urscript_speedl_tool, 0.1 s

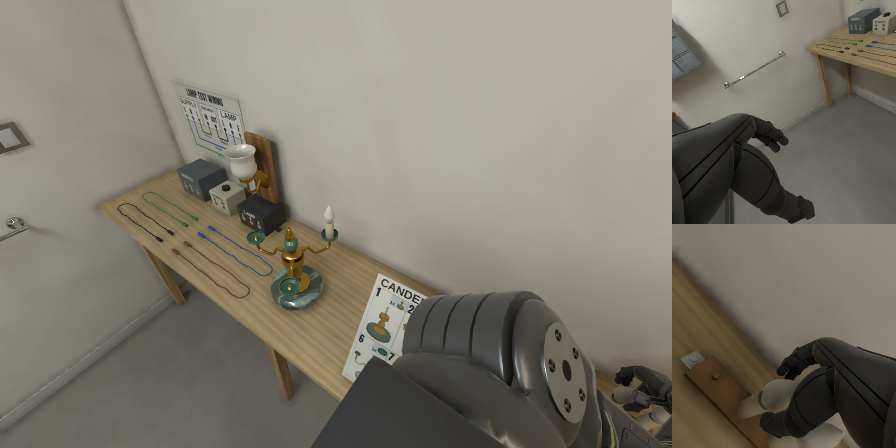R 631 693 229, 0 100 0, 47 0 88, 43, tips 12 11 104, 20 67 105, 6 67 105, -8 34 55, -18 33 50. L -462 496 -110, 16 96 22, 80 0 -60, 65, tips 13 -1 104, 20 -78 106, 5 -78 105, -8 -34 55, -18 -33 50. Base. Head -53 41. Camera 1594, 0 66 75, 100 0 0

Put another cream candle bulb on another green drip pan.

speedl(in_tool([0.000, 0.000, 0.000, 0.00, 0.00, 0.00]), a=5) # right
rq_move(148) # right
set_thumb([0.000, 0.010, 0.000]) # right
set_index([0.000, -0.012, 0.000]) # right
set_middle([0.000, -0.010, 0.000]) # right
set_ring([0.000, 0.000, 0.000]) # right
set_little([0.000, 0.000, 0.000]) # right
speedl(in_tool([0.000, 0.000, 0.000, 0.00, 0.00, 0.00]), a=5) # left
rq_move(49) # left
set_thumb([0.000, 0.000, 0.000]) # left
set_index([0.000, 0.000, 0.000]) # left
set_middle([0.000, 0.000, 0.000]) # left
set_ring([0.000, 0.000, 0.000]) # left
set_little([0.000, 0.000, 0.000]) # left
set_base([0.000, 0.000, 0.00])
set_head([0.00, 0.00])
